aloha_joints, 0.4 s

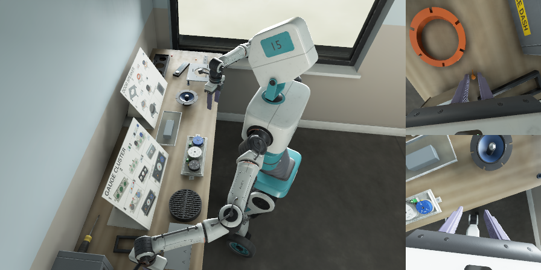R joints 98 34 -88 110 -83 93 81, 408 -110 125, 1 0 -100, -8 -100 0, 65. L joints 114 104 -114 59 85 -87 -127, 201 769 16, 0 0 -100, 99 13 0, 26. Torso joints 351. Base. Camera -112 983 1225, 31 -58 -75, -87 -49 3
[1.998, 1.820, -1.993, 1.026, 1.484, -1.513, -2.213, 0.20, 1.706, 0.590, -1.539, 1.920, -1.442, 1.627, 1.413, 0.50, 0.351, 0.000, 0.000, 0.000]

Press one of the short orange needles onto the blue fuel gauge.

[1.997, 1.820, -1.991, 1.026, 1.484, -1.514, -2.213, 0.05, 1.706, 0.590, -1.539, 1.920, -1.442, 1.627, 1.413, 0.50, 0.351, 0.000, 0.000, 0.000]
